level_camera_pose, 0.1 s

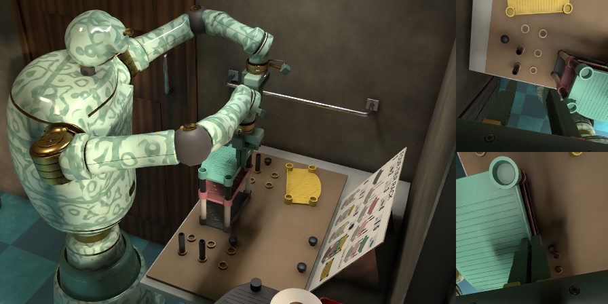R 54 898 1192, -1 100 0, 92 1 -39, 2. L 100 809 1374, 1 100 0, -38 0 -92, 40. Base. Camera 1114, 1 59 81, 100 -2 0
R513725548499600500592501461002 L525702593501600500462500408040 B500500500

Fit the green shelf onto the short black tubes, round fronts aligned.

R513725548499600500592501461024
